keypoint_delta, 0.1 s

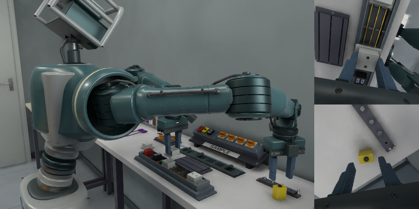R 378 358 704, 0 100 0, 99 0 16, 46. L 55 333 870, 0 100 1, -81 1 -58, 35. Base. Camera 1288, 0 18 98, 100 1 0

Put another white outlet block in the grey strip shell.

R500500500 L508520480530500517475500478
